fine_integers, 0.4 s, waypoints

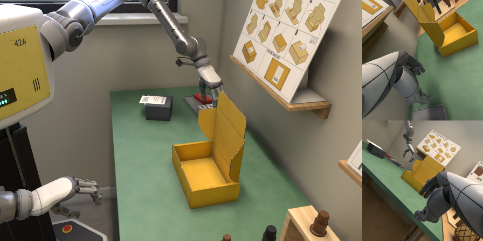R 384 -62 901, 25 47 -85, 39 75 53, 45, tips 14 20 134, 25 81 136, 6 81 135, -12 81 131. L 469 570 944, 7 7 -100, -88 48 -3, 63, tips 12 -12 134, 25 -91 135, 7 -91 135, -11 -92 131. Base. Camera 853 -452 1495, -38 77 -51, 89 46 3
38394,-6245,90072,6868,28152,8065,4456,1362,2030,13390,2489,8115,13556,609,8097,13543,-1160,8124,13122,46921,57027,94436,-15576,26168,343,6339,1219,-1151,13382,2463,-9083,13548,671,-9136,13534,-1117,-9236,13087,0,0,0

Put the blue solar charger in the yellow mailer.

38432,-6231,90061,6868,28154,8056,4489,1344,1989,13387,2516,8068,13543,607,8052,13532,-1159,8075,13118,42267,71309,88435,-10709,27141,735,6402,1228,-1022,13409,2563,-9115,13547,672,-8981,13532,-1119,-9216,13086,3,5,-1
